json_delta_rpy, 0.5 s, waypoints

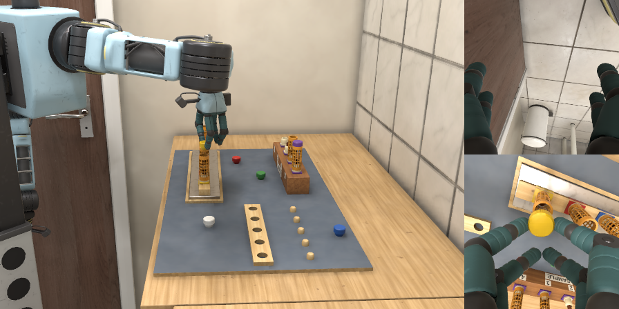R 360 -294 1055, 1 -1 -100, 42 91 0, 22, tips 19 -19 131, 19 19 131, -19 9 128, -19 -8 127. L 73 338 585, -11 29 -95, -68 -72 -14, 112, tips 19 66 131, 19 -66 131, -19 -66 131, -19 66 131. Base. Camera -516 -1171 1463, 69 64 -34, 68 -74 0

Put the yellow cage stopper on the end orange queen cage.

{"right": {"position": {"x": -2.0, "y": 2.0, "z": -9.1}, "rotation": {"roll": 0.3, "pitch": 0.3, "yaw": 0.0}, "grip": 0.06, "thumb": {"thumb_x": 0.0, "thumb_y": 6.7, "thumb_z": -1.9}, "index": {"index_x": 0.0, "index_y": -10.4, "index_z": -3.4}, "middle": {"middle_x": 0.0, "middle_y": 2.2, "middle_z": 0.4}, "ring": {"ring_x": 0.0, "ring_y": -2.0, "ring_z": 1.2}}, "left": {"position": {"x": -0.1, "y": -0.3, "z": 0.2}}}
